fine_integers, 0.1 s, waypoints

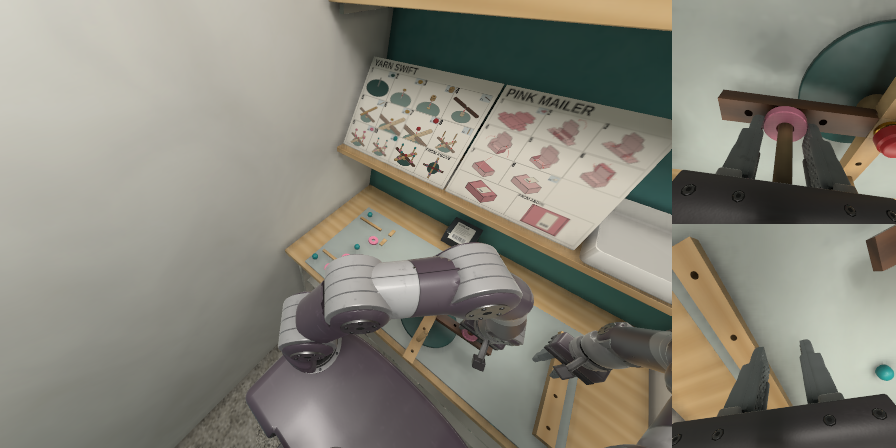R 483 -280 100, 0 0 -100, 21 98 0, 34. L 427 -98 98, 30 1 -95, -2 100 0, 42. Base. Camera -1 53 813, 47 46 -75, 70 -72 0
48269,-27968,9974,3284,31214,30,3443,42744,-9763,9793,-283,28378,62,4222,0,0,0

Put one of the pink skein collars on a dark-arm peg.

48268,-27936,9984,3285,31219,31,3443,42730,-9767,9267,-192,28377,6,3243,-14,-12,1
